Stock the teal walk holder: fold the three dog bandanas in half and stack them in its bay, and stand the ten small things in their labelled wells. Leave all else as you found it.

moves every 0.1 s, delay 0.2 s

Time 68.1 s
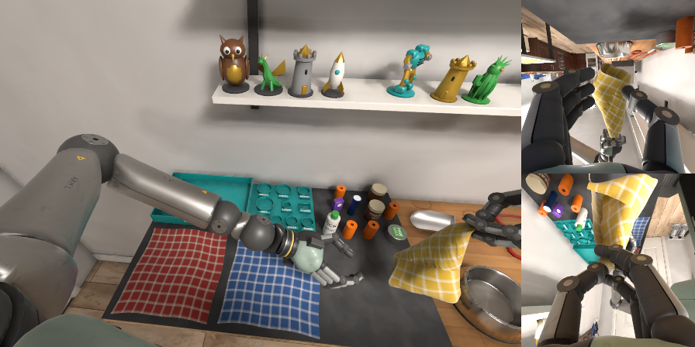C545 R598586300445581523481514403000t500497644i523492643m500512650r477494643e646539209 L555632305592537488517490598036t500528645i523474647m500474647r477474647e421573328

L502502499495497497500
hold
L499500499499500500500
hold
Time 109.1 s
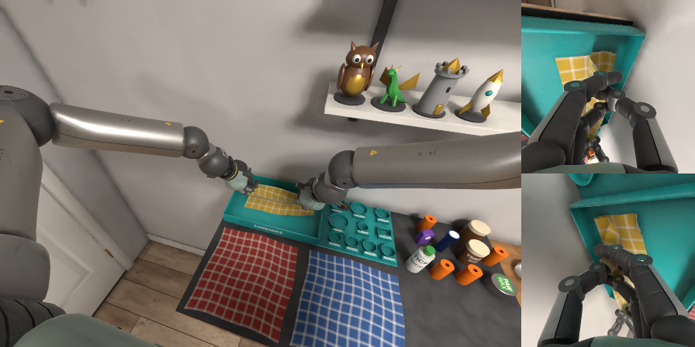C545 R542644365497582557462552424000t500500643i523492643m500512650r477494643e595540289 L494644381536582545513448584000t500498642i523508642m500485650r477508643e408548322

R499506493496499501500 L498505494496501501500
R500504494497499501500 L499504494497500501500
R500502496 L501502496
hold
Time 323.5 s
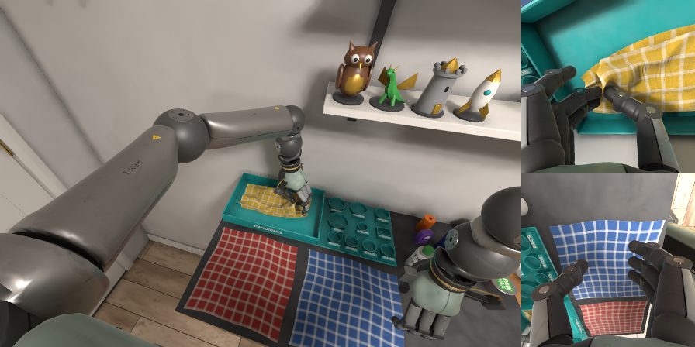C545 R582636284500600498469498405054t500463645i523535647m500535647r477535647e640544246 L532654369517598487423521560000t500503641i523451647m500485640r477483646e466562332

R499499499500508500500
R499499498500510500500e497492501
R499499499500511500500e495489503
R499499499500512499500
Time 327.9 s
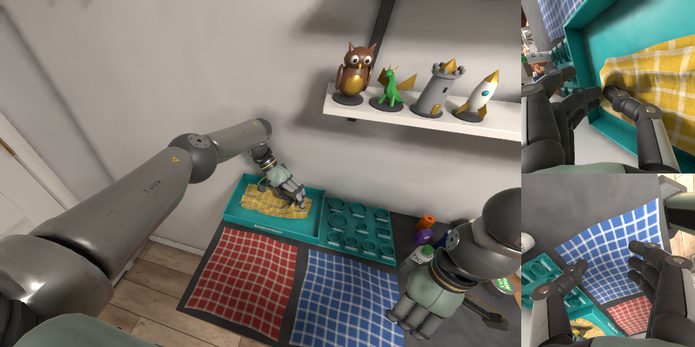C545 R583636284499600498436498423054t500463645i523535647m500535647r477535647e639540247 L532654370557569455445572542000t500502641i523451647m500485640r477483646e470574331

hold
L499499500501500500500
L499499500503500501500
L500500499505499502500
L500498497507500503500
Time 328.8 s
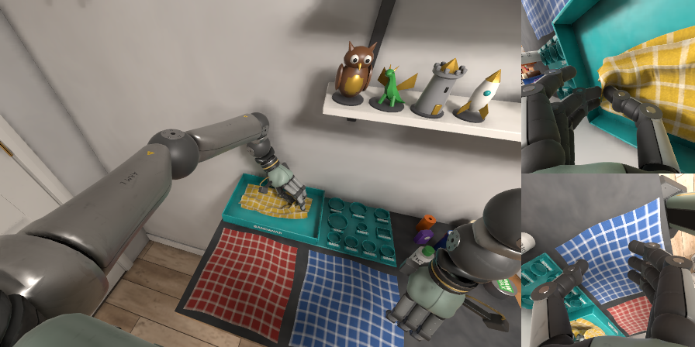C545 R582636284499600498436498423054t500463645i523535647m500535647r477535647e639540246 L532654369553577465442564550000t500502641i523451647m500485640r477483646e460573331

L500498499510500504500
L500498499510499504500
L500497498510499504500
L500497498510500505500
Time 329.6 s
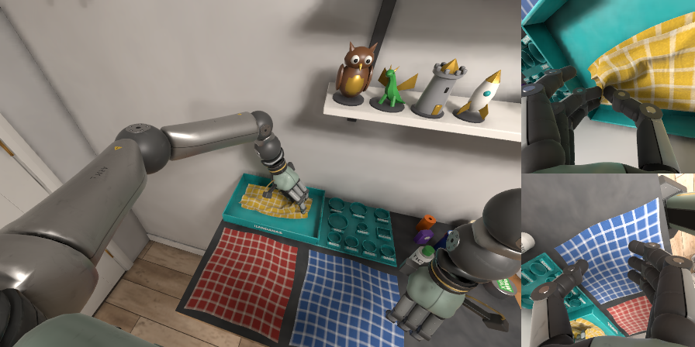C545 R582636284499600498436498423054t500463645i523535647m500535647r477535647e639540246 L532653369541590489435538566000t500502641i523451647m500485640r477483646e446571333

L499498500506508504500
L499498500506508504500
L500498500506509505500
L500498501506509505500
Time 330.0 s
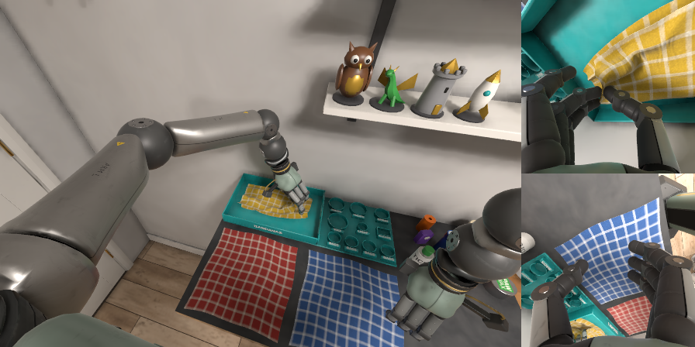C545 R582636284499600498436498423054t500463645i523535647m500535647r477535647e639540246 L532652370535594494441527576000t500502641i523451647m500485640r477483646e447568333

L499498502506508504500
L499498501506508504500
L499498501506508504500
L500498501506508504500
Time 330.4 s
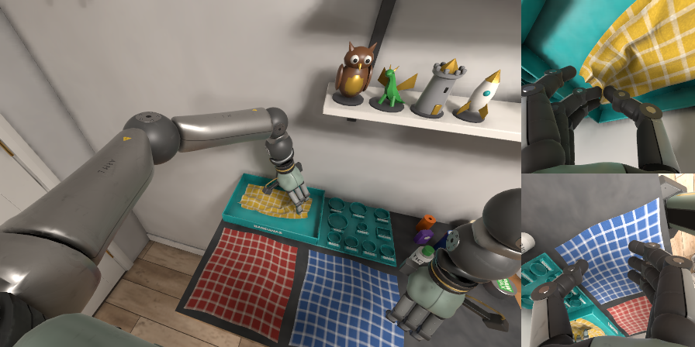C545 R582636284499600498436498423054t500463645i523535647m500535647r477535647e639540246 L532652371528596498450516585000t500502641i523451647m500485640r477483646e451565333

L500498501506508504500
L500498501506508504500
L499498502506507504500
L499498502505506503500
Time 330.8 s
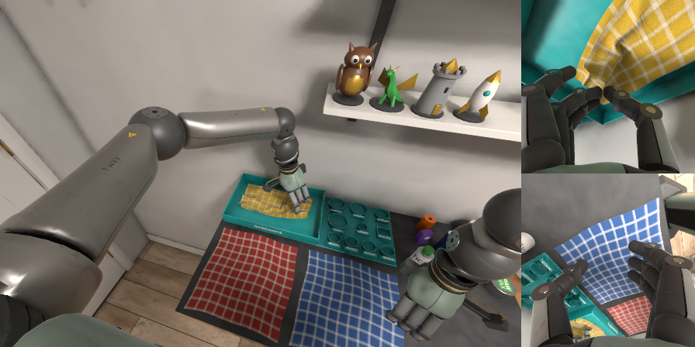C545 R582636284499600498436498423054t500463645i523535647m500535647r477535647e639540246 L532651372522598504460505592000t500502641i523451647m500485640r477483646e455562333

L499499501503505502500
L499499500502504502500
hold
hold
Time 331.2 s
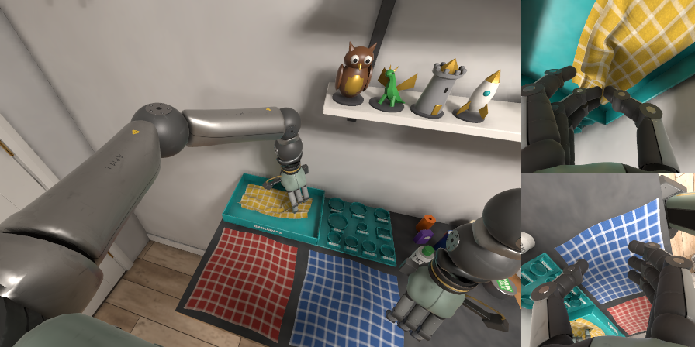C545 R582636284499600498436498423054t500463645i523535647m500535647r477535647e639540246 L532651373518598508468498595000t500502641i523451647m500485640r477483646e457560333

hold
Li500493499
Li500492499
Li500490498
Li500490498
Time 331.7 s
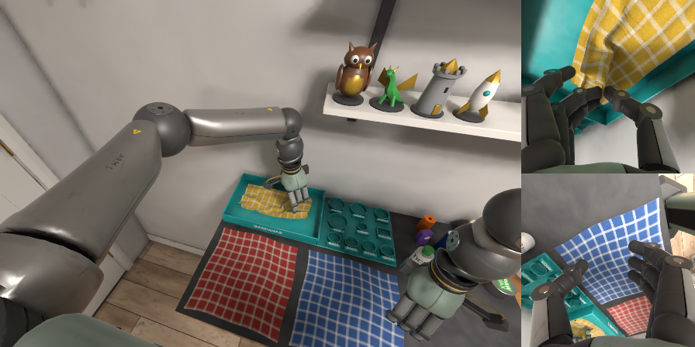C545 R582636284499600498436498423054t500463645i523535647m500535647r477535647e639540246 L532651373517598508469497595000t500502641i523448646m500485640r477483646e458560333

Li500492499
hold
Li500496500
Li500496500
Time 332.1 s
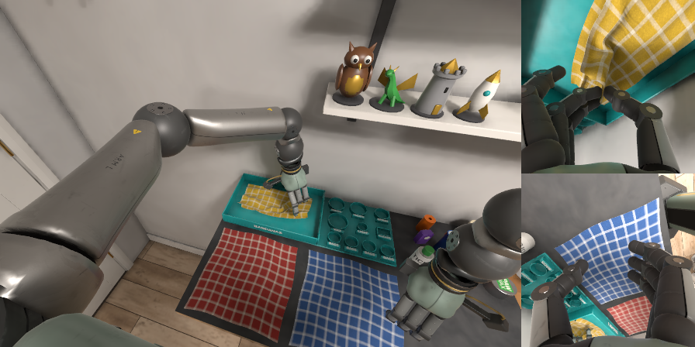C545 R582636284499600498436498423054t500463645i523535647m500535647r477535647e639540246 L532651373517598508469497595000t500502641i523437645m500485640r477483646e458560333

hold
Li500496499
Li500496499
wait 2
L498499500501501500500i500498500
L497499501502502499500i500498500
L496499501502504499500i500498500
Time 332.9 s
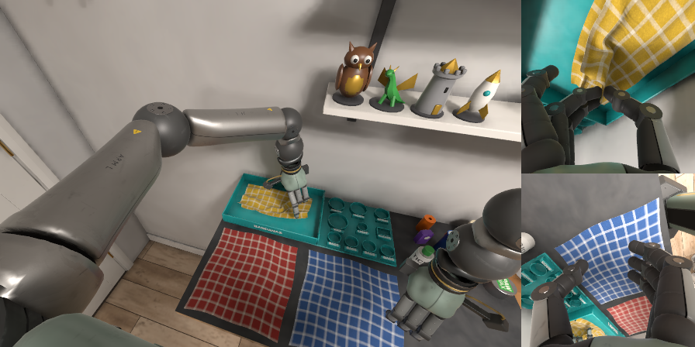C545 R582636284499600498436498423054t500463645i523535647m500535647r477535647e639540246 L532651373517598508469497595000t500502641i523430644m500485640r477483646e458560333

L495500502502506500500i500498500
L495500503503507499500i500498500
L494500503504507499500i500498500
L493500504504507499500i500497499
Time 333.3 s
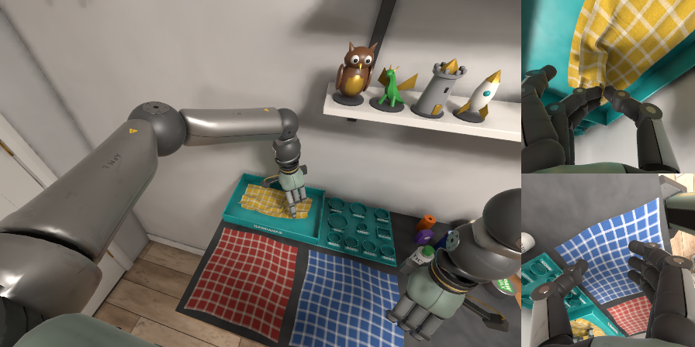C545 R582636284499600498436498423054t500463645i523535647m500535647r477535647e639540246 L531651375519598510476494597000t500502641i523427644m500485640r477483646e456560333

L494499504503507499500
L494499503503507499500i500497499
L495500503503506499500i500498500
L496500502502504500500
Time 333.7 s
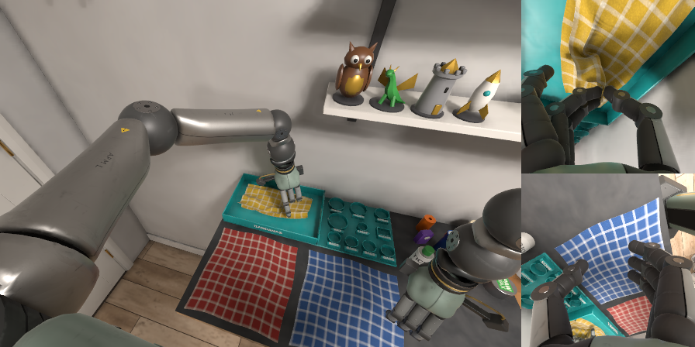C545 R582636284499600498436498423054t500463645i523535647m500535647r477535647e639540246 L529652376521597513485490598000t500502641i523424643m500485640r477483646e452559334

L497500501501503500500i500498500
Li500497499
Li500497499
Li500497499
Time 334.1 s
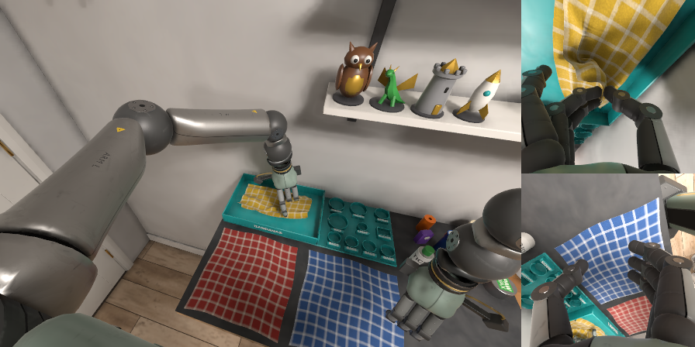C545 R582636284499600498436498423054t500463645i523535647m500535647r477535647e639540246 L528652378523596515493487599000t500502641i523421643m500485640r477483646e449559334

Li500497499
hold
L498499499500499500500i500497499
L498499500499498500500
L497500501498497500500i500497499
L496501501497495500500i500497499
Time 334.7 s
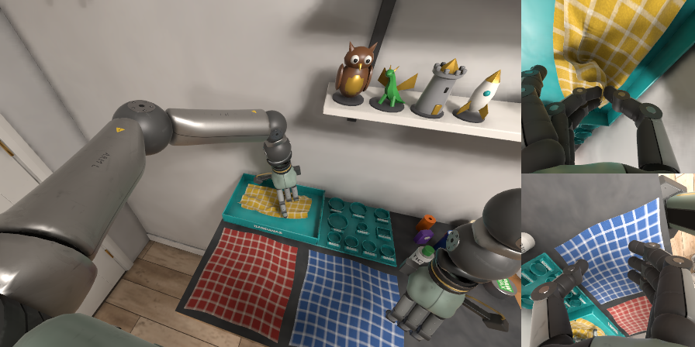C545 R582636284499600498436498423054t500463645i523535647m500535647r477535647e639540246 L527652378522596515492487599000t500502641i523416641m500485640r477483646e449559334

L495501501496494500500
L496501502495494500500i500497498
L496502502495493501500
L495503502495493501500
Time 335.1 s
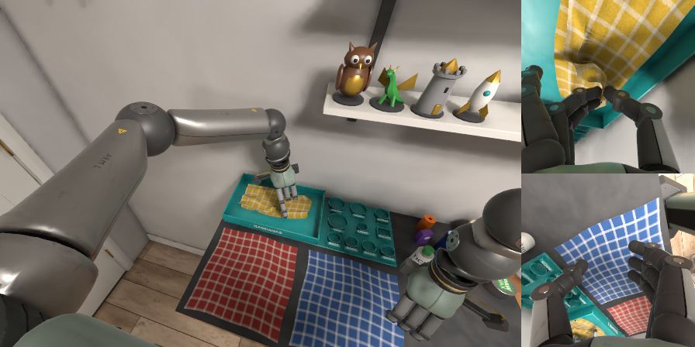C545 R582636284499600498436498423054t500463645i523535647m500535647r477535647e639540246 L526653379522597511484492598000t500502641i523413640m500485640r477483646e450560334

L495503501495493500500
L495502501496493500500
L495502502496493501500
L496502502496493502500
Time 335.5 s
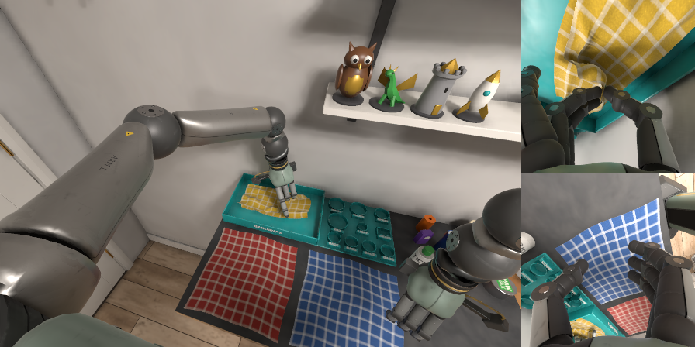C545 R582636284499600498436498423054t500463645i523535647m500535647r477535647e639540246 L524654380520598506475499597000t500502641i523411639m500485640r477483646e453561333

L496503501496493502500
L496503501497493502500
L496503500497493502500
L496504500497493502500
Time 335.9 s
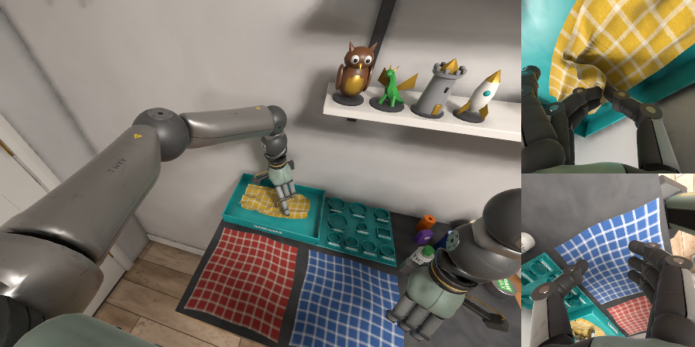C545 R582636284499600498436498423054t500463645i523535647m500535647r477535647e639540246 L523655381517598502465505593000t500502641i523411638m500485640r477483646e456563333

L496504501498493501500
L497503501498494501500
L497502500498496501500
L498501499499497501500
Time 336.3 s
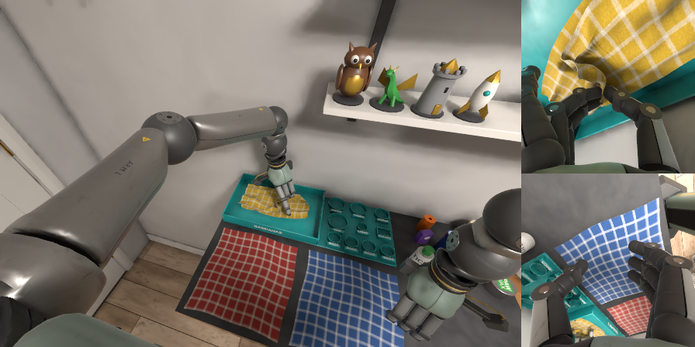C545 R582636284499600498436498423054t500463645i523535647m500535647r477535647e639540246 L521658381515599499454508588000t500502641i523411638m500485640r477483646e460564333

L498500499
hold
hold
hold
Lt500511503m500504501r500496500
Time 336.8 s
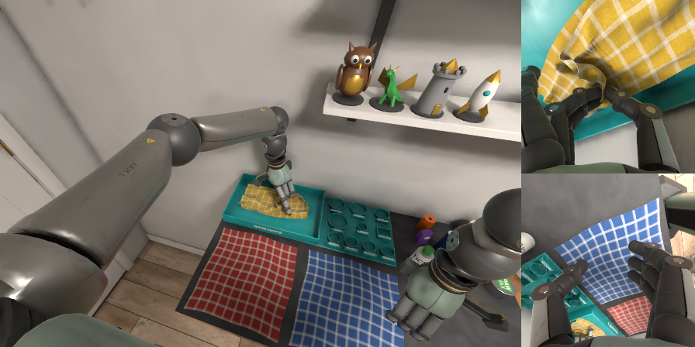C545 R582636284499600498436498423054t500463645i523535647m500535647r477535647e639540246 L521658382514599498450509586000t500502641i523411638m500485640r477483646e462565332

hold
hold
Lt500511502m500500501
Lt500511501m500499502
Lt500511501
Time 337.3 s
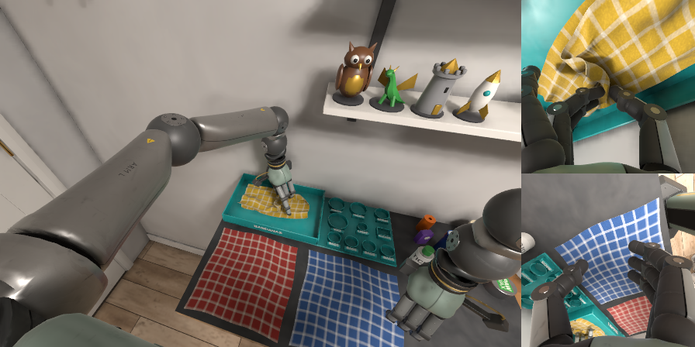C545 R582636284499600498436498423054t500463645i523535647m500535647r477535647e639540246 L521658382514599498450509586005t500511643i523411638m500488641r477480646e462565332

Lt500511501m500498502
Lt500511501m500498502
Lt500511500m500498502
Lt500510500m500498502
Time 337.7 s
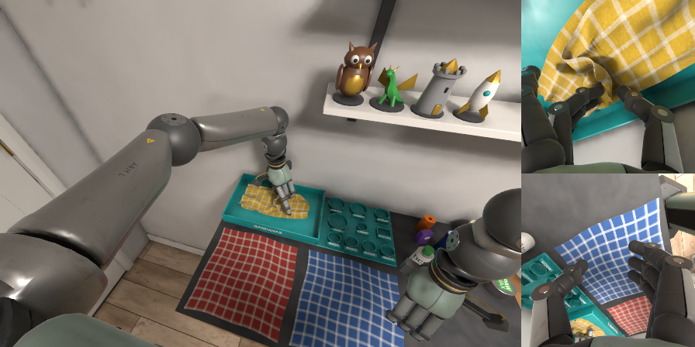C545 R582636284499600498436498423054t500463645i523535647m500535647r477535647e639540246 L521658382514599498450509586017t500522644i523411638m500487643r477479646e462565332

Lm500497502
hold
hold
L499497498500499500500
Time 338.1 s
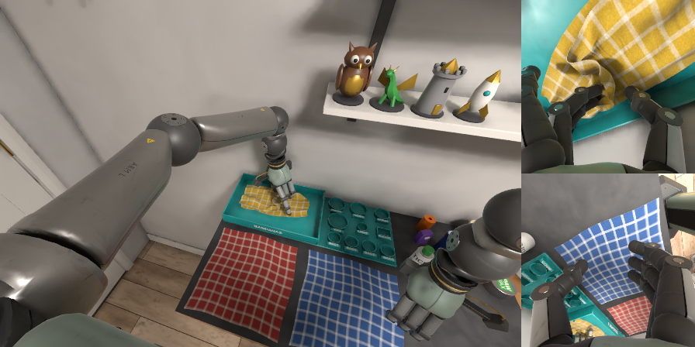C545 R582636284499600498436498423054t500463645i523535647m500535647r477535647e639540246 L521658382514599498450509586031t500533645i523411638m500484645r477479646e462565332

L499495498
L500492498501499501500
L500490497501498502500
L499489496501497502500
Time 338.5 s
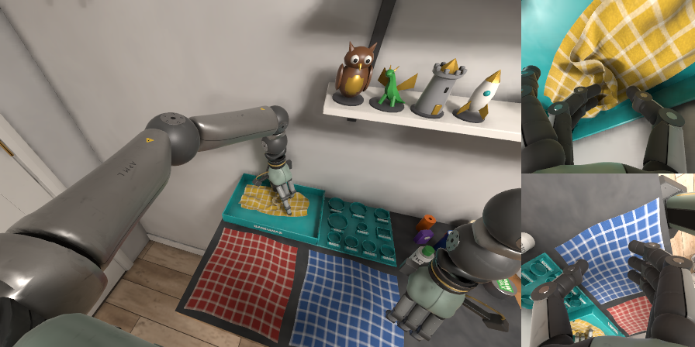C545 R582636284499600498436498423054t500463645i523535647m500535647r477535647e639540246 L521658382514599498450509586034t500534645i523411638m500483646r477479646e461565332

L499490496501497502500
L498492497501497502500e504493500
Le505494500
L499498498500499500500
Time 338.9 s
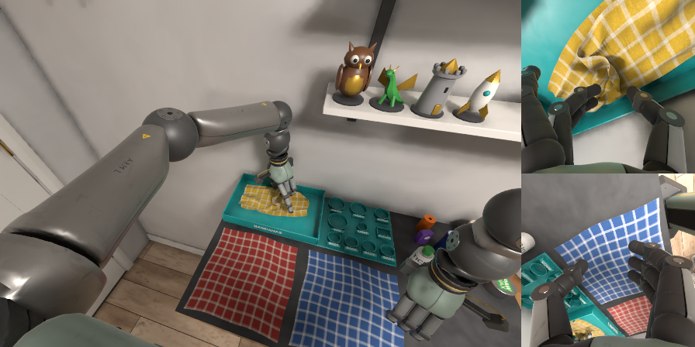C545 R582636284499600498436498423054t500463645i523535647m500535647r477535647e639540246 L521653381511599500446506584034t500534645i523411638m500483646r477479646e461562333

L499499499
hold
L499499499
L499498498500499500500
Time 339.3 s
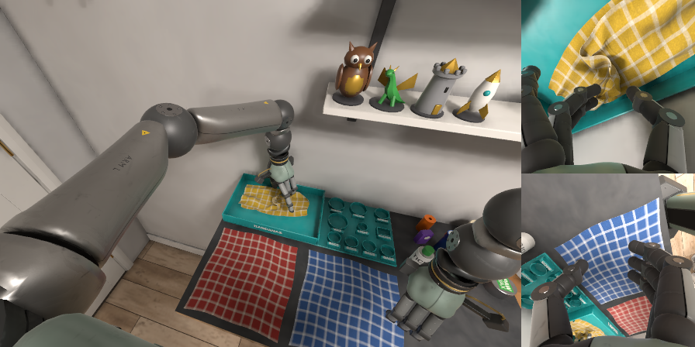C545 R582636284499600498436498423054t500463645i523535647m500535647r477535647e639540246 L521653380510600501445505583034t500534645i523411638m500483646r477479646e461560333

L498497498500498501500
L496497498501497502500
L495496498501497502500
L494495498501496502500e503494501
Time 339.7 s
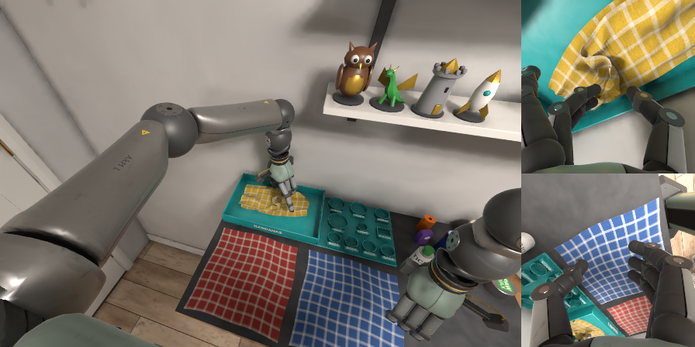C545 R582636284499600498436498423054t500463645i523535647m500535647r477535647e639540246 L521652380509600501443504582034t500534645i523411638m500483646r477479646e461560333

L494495498501494503500e505491498
L494495498500494503500e507494499
L495495498500495503500e508494499
L496495499501496502500e505494500
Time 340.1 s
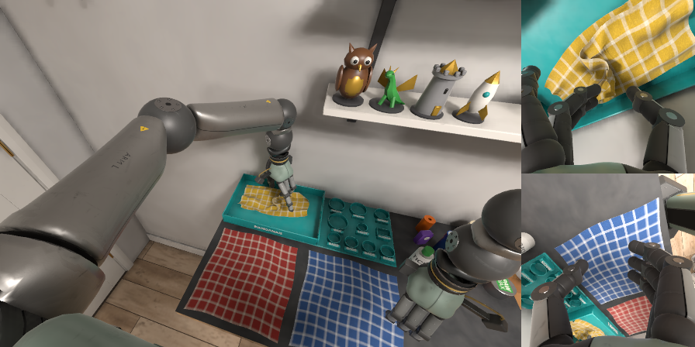C545 R582637284499600498436498423054t500463645i523535647m500535647r477535647e639540246 L519651380504600503437501578034t500534645i523411638m500483646r477479646e461557333

L496497498501497502500e505496499
Le505498499
hold
hold
